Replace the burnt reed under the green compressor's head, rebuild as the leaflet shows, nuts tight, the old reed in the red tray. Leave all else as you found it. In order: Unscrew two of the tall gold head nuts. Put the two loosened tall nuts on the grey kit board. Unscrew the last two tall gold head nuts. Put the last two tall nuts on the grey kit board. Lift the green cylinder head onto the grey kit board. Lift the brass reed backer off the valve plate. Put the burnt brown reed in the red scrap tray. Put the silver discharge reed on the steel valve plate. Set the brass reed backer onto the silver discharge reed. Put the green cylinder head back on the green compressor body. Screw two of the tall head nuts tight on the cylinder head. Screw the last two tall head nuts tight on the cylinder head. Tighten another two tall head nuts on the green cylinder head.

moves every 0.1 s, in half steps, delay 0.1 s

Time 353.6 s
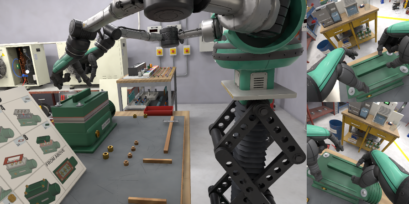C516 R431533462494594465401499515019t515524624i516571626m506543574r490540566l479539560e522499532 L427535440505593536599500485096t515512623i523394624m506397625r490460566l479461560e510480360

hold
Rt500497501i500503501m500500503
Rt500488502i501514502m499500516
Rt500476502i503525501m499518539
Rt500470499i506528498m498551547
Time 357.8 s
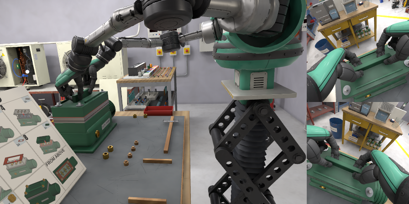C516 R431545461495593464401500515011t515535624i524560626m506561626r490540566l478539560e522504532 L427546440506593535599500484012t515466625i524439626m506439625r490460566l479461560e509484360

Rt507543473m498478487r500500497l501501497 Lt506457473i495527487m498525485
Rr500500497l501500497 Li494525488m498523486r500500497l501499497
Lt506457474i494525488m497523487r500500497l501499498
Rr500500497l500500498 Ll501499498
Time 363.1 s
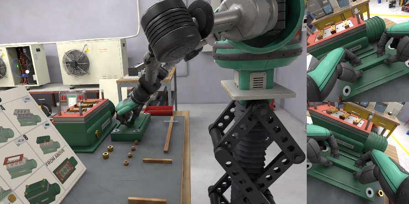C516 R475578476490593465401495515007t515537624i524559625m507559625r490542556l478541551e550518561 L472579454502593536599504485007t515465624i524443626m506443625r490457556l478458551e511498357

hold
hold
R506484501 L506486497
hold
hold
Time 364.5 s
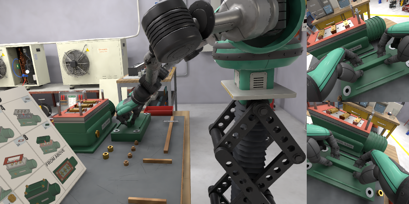C516 R475578476490593465401495515008t515536624i525559626m507559625r490543556l478541551e550518560 L472579454501593536599505485008t516466624i528443626m507443626r490457556l478458551e511498357

Rt500498500i500501500m500501500 L504502499t500501500i499498500m499498500
Rt500498500i500502500m500502500 Lt500501500i499498500m499498500
Rt500495500i500504500m500505500r500500501l500500501 Lt501504499i500495499m499495499r500500501l500500501
Rt500489500i500511499m500511499r500500503l500500503 Lt501509499i499490499m500490499r500500503l500502503
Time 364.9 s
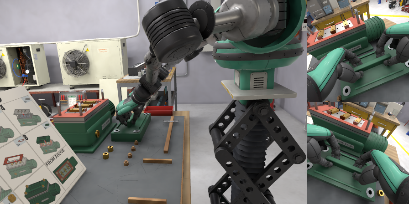C516 R475578475490593465401495515013t515534624i524562626m507562625r490542556l478541551e550518560 L472579454501593536599505485013t515468624i525440626m506440626r490457556l478458551e511499357

Rt500485500i499515499m500515499r500499504l500499503 Lt500513500i499486500m501486500r500501504l501503504
Rt500483500i499517499m500517500r500498507l501498505 Lt500515500i499484500m501484500r500502507l500501503
Rt500485500i500513500m500514500r500499505l500499503 Lt500515500i500485500m501484500r500501504l500500502
Rm500507500r500500504l500500503 Lt500511500r500500504l500500502
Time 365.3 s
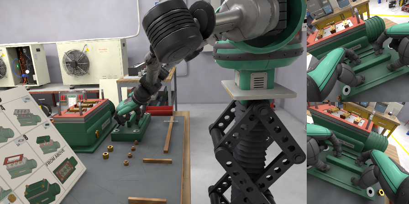C516 R476578475490593465401495515048t515517624i524579625m507580625r490540562l478540556e550519560 L472580454501593536599504485044t515482624i524424626m506423625r490459562l478460555e511499357

Rm500503500r500500502l500500502 Lr500500502
Rt501496500i500501500r500500502 Lr500500502l500500502
Rl501500501 Lr500500502
Rt500496500l501500501 Lr500500502l500500502
Lr500501501
R502498500t500495500 Ll501500501
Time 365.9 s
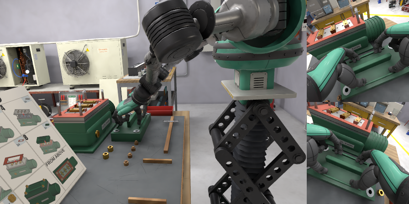C516 R476578476490593465401495515058t515511624i524584625m507585625r490540566l479540559e550518560 L472580454502593536599504485059t515490624i524416625m506416625r490459566l478460558e511499357

Rl500499501 L500498500l501500501
R502496500 L500496500t500502501
R502496500t500495500l500500501 L500494500l500501501
R502488502t500494500 L500486498
R503476506t499494500 L501476494
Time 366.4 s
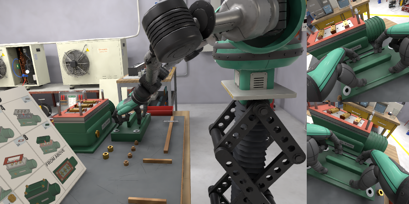C516 R476578476490593465401495515059t516510624i524584625m507585625r490540566l479539560e550518560 L472579454502593536599504485061t515491625i524416625m506416625r490460566l479461559e511498357

R501456510t499495500 L501458490t500499499
R500442512t500501500 L498444486
R500446512t500504500 L498448488e510466482
R501462508 L499462492e506472489
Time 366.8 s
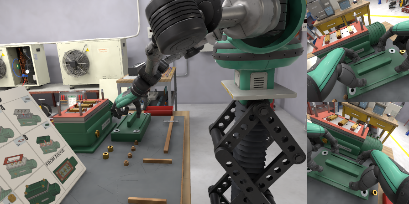C516 R476569478490593465401495515064t515506624i524584625m507585625r490540566l479539560e551515563 L472570452501593536599505485060t515491624i524416625m506415625r490460566l478461560e512495354

R501480506 L499480496
hold
hold
hold
Li499499500m500501500
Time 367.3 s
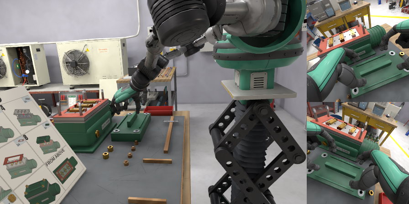C516 R476565479490593465401495515061t515509624i524584625m507585625r490540566l479539560e552513564 L472567451501593536599504485060t515491624i524416625m506415625r490460566l478461560e513491353

Lt500505501i498494501m499511496
Lt500512501i495486501m498530482
Lt500518500i494482499m499537464
Lt500516498i493485497m501527459
Lt500510498m501513471
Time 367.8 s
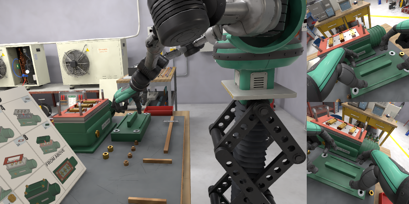C516 R476565479490593465401495515061t515509624i524584625m507585625r490540566l479539560e552513564 L472567451501593536599504485064t515502625i520402626m505444607r490460566l478461560e513491353

hold
Lm500501493
hold
hold
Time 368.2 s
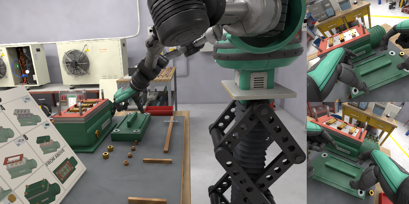C516 R476565479490593465401495515061t515509624i524584625m507585625r490540566l479539560e552513564 L472567451501593536599504485071t515512623i515394624m506457578r490460566l478461560e513491353

Ri499501500m500499500
Rt500495501i498506501m499489497
Rt500488501i495514501m498468479
Rt500482499i494517499m499462461
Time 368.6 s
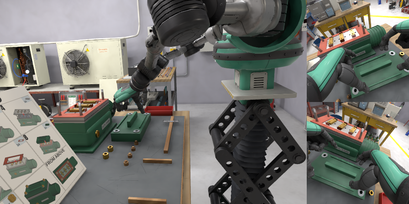C516 R476565479490593465401495515061t515508624i523586625m506582624r490540566l479539560e552513564 L472567451501593536599504485072t515512623i515394623m506456575r490460566l478461560e513491353

Rt500484498i493514497m501473456
hold
hold
Rm500500496
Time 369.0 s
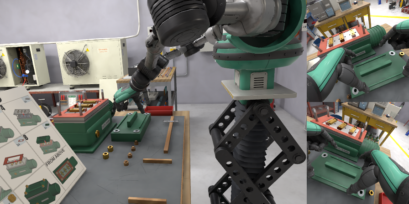C516 R476565479490593465401495515071t515488623i515605624m506544577r490540566l479539560e552513564 L472567451501593536599504485072t515512623i515394623m506456575r490460566l478461560e513491353

Rm500500498
Rt500506502i500494502 Lt500499501i500506502
R498492500502500500500t500509501i500488502 L498494500500502500500t500493501i500513502
R496480503504500497500 L496490501498506502500t500488501i500517498
R489456508510500497500t500505500 L490480499497516505500t500486501i500513495
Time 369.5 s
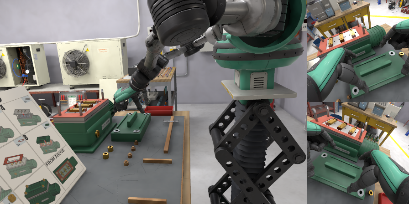C516 R476564479490593466401495515061t515495625i515597625m506544574r490540566l479539560e552512564 L471566451502593536599504484064t515509623i515404626m506456575r490460566l478461560e513491353

R482434513516500496500t500504500i500498500e475462498 L486470498495524505500i500510489
R470416517519500495500t500509501i500491501m500500499l500500499e464452489 L482462499495530507500i501511485
R460408518523500493500t500501500i500499500m500499500l500500499e457450482 L480458499493534507500t500499498i501511488
R443414514525500492500t500501500i500501500l500499500e447454467 L478456499493534507500t500495493i501510493
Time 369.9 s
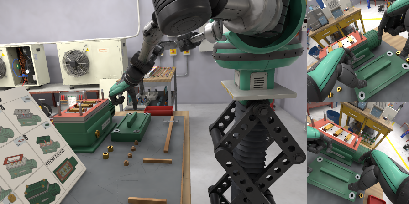C516 R472551482493597476401497515050t515502625i515589626m506544574r490540566l479539559e547506563 L469560451504595532594508467043t515496625i516421612m506456575r490460566l478461560e514486352

R427430513527500492500l500500501e439458454 L478454499493536507500t501489486i501508498
R416452508525502492500e437466445 L478454499493536509500t501489483e505462503
R415470502521502495500m500501500e443474442 L478456499493536509500t501490487e504476501
R433484500516500496500 L476458500493536509500t500491494e501488504
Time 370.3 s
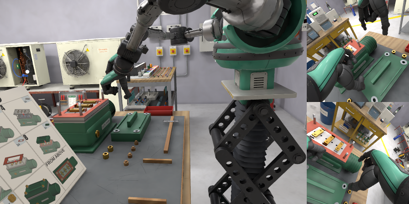C516 R458538485499600493401500515052t515501625i515592626m506543574r490540566l478539560e536497555 L464551451505597526582510444026t516485610i517430608m506456575r490460566l478461560e515476353

R458492500510500499500 L476462500493536509500t500492499i500501500e499494504
R480498503506500501500l500500499 L474466500491536509500t500497499i501506498m500500499r500500499l501500499e493502509
R494500501502500502500 L474468502491536507500t500504500i500501500r500499500l501500500e491508509
L470472502493536507500t501498500
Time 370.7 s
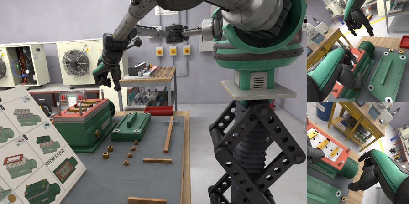C516 R449537485501600500401501515052t515501625i515592626m506544574r490540566l478539560e529495547 L458543450505598519565511425017t516477606i517433607m506457574r490460566l479461559e515475353

R500500500 L468478501493536509500t501493498i501505498r500500499l500500499
L464482501493536509500t500499500i500499501m500500501r500500501l499500500
L462486502493536509500t500499500i500498501l500500501
L458490502493536509500r500500501l500500501
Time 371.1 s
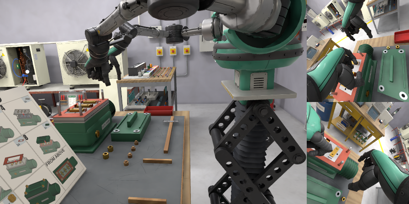C516 R449537485500600500401500515052t515501625i515592626m506544574r490540566l478539559e529495547 L452539450503599514547510412013t517474605i518435606m506457574r490460565l479461559e512479357

L456494502491536509500
L454498503491536509500
L454502503493536509500
L454506501493536509500
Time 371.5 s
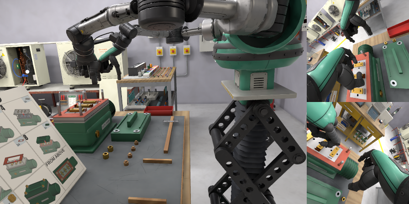C516 R449537485500600500401500515052t515501625i515592626m506544574r490540566l478539559e529495547 L442538451500600507520507402016t517475606i517431608m506457575r490460566l479461560e506484365

L454506503493536509500e478510570
L458510502491536509500
L464516503491534509500
L470536502495526507500
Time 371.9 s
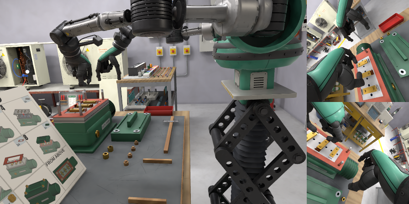C516 R449537485500600500401500515052t515501625i515592626m506544574r490540566l478539559e529495547 L433540451496600503494502400016t517475606i517431608m506457575r490460566l479461560e501487379

L472554500497514505500
L482554499
L492542499
L498522498
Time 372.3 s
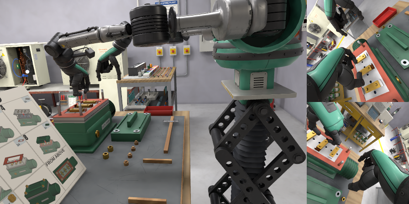C516 R449537485500600500401500515052t515501625i515592626m506544574r490540566l478539559e529495547 L429550451494600501485500401016t517475606i517431608m506457575r490460566l479461560e500493392

hold
hold
hold
L500508502
L500520502
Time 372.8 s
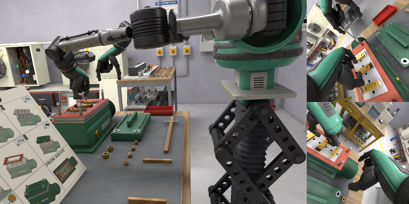C516 R449537485500600500401500515052t515501625i515592626m506544574r490540566l478539559e529495547 L429552451493600501485500401016t517475606i517431608m506457575r490460566l479461560e500495393

L502532502
L500534502
L500530500
L500524500
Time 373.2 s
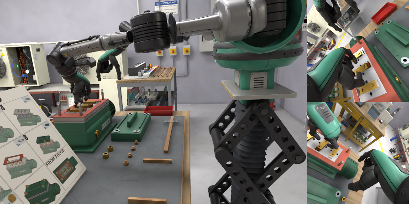C516 R449537485500600500401500515052t515501625i515592626m506544574r490540566l478539559e529495547 L429557451493600501486500401016t517475606i517431608m506457575r490460566l479461560e500498394

hold
L502506500
hold
Lt501497500i500503500
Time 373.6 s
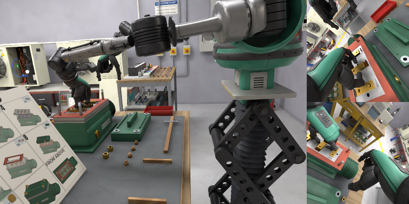C516 R449537485500600500401500515052t515501625i515592626m506544574r490540566l478539559e529495547 L429560451493600501486500401016t517475606i517431608m506457575r490460566l479461560e500499395

Lt501495500i500505500
hold
Li500505500
L500498500t500498500i501505500
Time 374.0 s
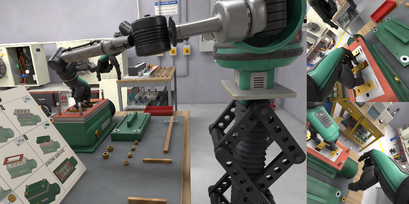C516 R449537485500600500401500515052t515501625i515592626m506544574r490540566l478539559e529495547 L429561451493600501485500401010t518471606i517435608m506457574r490460566l479461560e500499395

Li501506500
Lt500498500i501506500
Lt500500499i500501499
Lt500497498i500503497m500500499r500500499l500500499
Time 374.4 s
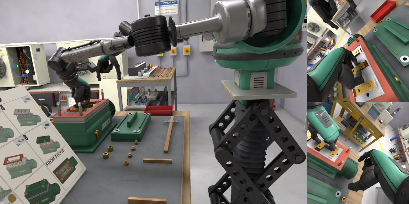C516 R449537485500600500401500515052t515501625i515592626m506544574r490540566l478539559e529495547 L429560451493600501486500401007t518470607i518439609m506457574r490460566l479461560e500499395

Lt501494497i501506496m500500497r500500497l501500497
Lt501492496i502509495
Lm500500497r500500497
Lt501491496i502511495m500500497r500500497l501500497
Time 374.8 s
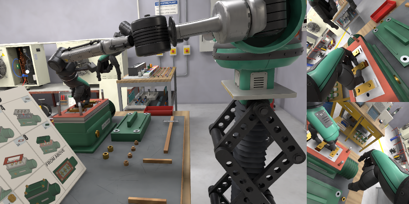C516 R449537485500600500401500515052t515501625i515592626m506544574r490540566l478539559e529495547 L429560451493600501486500401005t518468606i519440608m506457572r490460564l479461557e500499395

Lt500491496m500500497
Lm500500497r500500497
L500498500m500500497r500500497l500500498
L500494500
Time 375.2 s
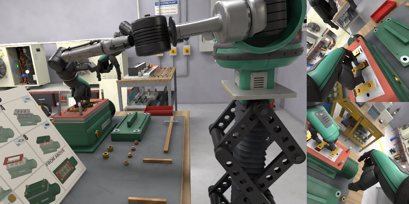C516 R449537485500600500401500515052t515501625i515592626m506544574r490540566l478539559e529495547 L429560451493600501486500401005t518468607i519440609m506457568r491460561l480461555e500499395

L500486500m501500497r500499497l500500498
L500480500
L500476500m500500497l500499499
L502476500m500499498r499499499l500499499
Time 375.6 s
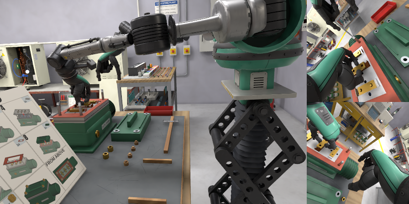C516 R449537485500600500401500515052t515501625i515592626m506544574r490540566l478539559e529495547 L429558451493600501486500401005t518468607i519440609m507457565r491459558l479461552e500498394

L502476500
L500482500
L500490500m500499499r500499499l500499499
hold
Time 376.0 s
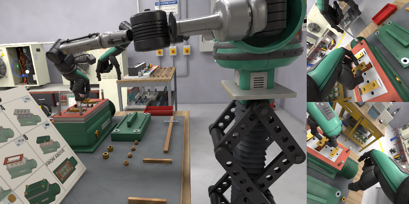C516 R449537485500600500401500515052t515501625i515592626m506544574r490540566l478539559e529495547 L429554451493600501485500401006t518468607i519440609m507456563r490459557l479460552e500496393

hold
L502486498e499486492
L505468493
L511442480
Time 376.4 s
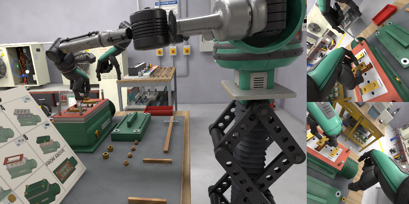C516 R449537485500600500401500515052t515501625i515592626m506544574r490540566l478539559e529495547 L429552451493600501485500401006t518468607i519440609m507455562r490458556l478459551e500495392

R500498498 L519426465
R496498488 L533436438
R488500475 L546460416e528472389
R475498451 L554484399e541484381
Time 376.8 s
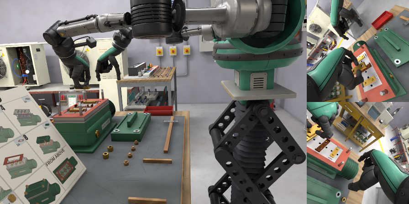C516 R449537484500600499401501515052t515501625i515592626m506544574r490540566l478539559e529495547 L434540442492600501486500401006t518468607i519440609m507455562r490458556l478459551e501489380

R460498431 L557498395e546490390
R451498414 L557504395
R446498409 L556504397
R444500405500500502500 L552502403
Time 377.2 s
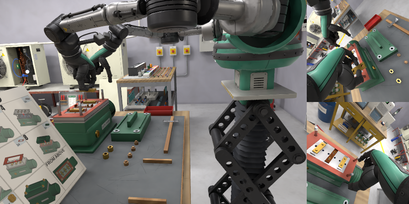C516 R441537470501600500401501515052t515501625i515592626m506544574r490540566l478539559e522495534 L445539422492600501486500401006t518468607i519440609m507455562r490458556l478459551e511486357

R446508409501500504500 L548504412
R457530426 L537504434
R470552448e493514428 L524502458
R482552474 L512500482
